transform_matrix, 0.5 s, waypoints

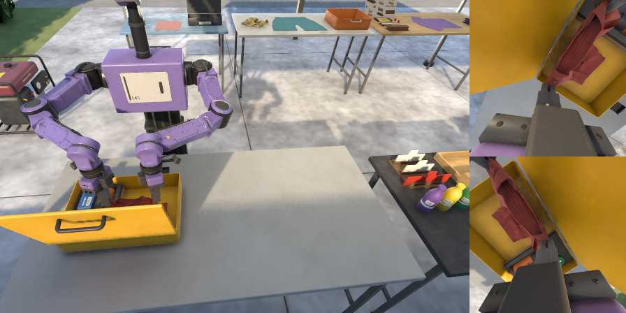R 625 -107 251, 19 6 -98, 91 -37 15, 3. L 628 58 250, 19 -6 -98, -93 -34 -15, 3. Base. Camera 1203 246 999, -71 11 -70, 12 99 3
right matrix: 0.358 0.915 0.187 0.625 0.925 -0.375 0.064 -0.107 0.128 0.150 -0.980 0.251; gripper: 0.003
left matrix: 0.328 -0.926 0.187 0.628 -0.937 -0.344 -0.060 0.058 0.120 -0.155 -0.981 0.250; gripper: 0.003
base: 0.000 0.000 0.000

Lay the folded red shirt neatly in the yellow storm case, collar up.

right matrix: 0.597 0.782 0.176 0.627 0.777 -0.619 0.116 -0.102 0.200 0.067 -0.978 0.244; gripper: 0.006
left matrix: 0.573 -0.802 0.171 0.629 -0.796 -0.594 -0.118 0.053 0.196 -0.068 -0.978 0.244; gripper: 0.005
